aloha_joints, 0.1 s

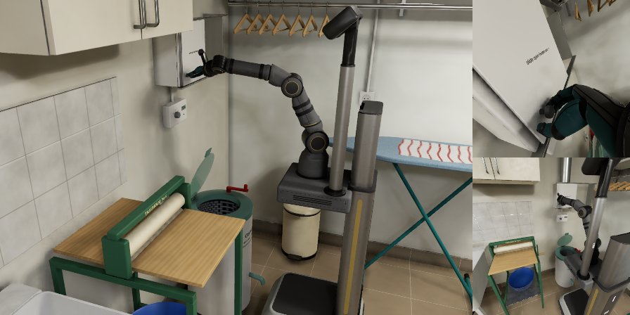R joints -23 18 -11 64 -52 56 144, 643 18 1330, 92 9 -38, 5 -99 -12, 31, tips 13 19 104, 18 62 105, 4 63 105. Torso joints 565. Camera -195 1738 1683, 31 -88 -37, -94 -34 1
[-0.394, 0.317, -0.187, 1.115, -0.915, 0.972, 2.508, 0.38, 0.013, 0.019, 0.104, 0.018, 0.062, 0.105, 0.004, 0.063, 0.105, 0.565]

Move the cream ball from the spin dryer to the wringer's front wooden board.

[-0.396, 0.309, -0.187, 1.123, -0.917, 0.973, 2.510, 0.40, 0.013, 0.015, 0.104, 0.018, 0.064, 0.106, 0.003, 0.064, 0.105, 0.565]
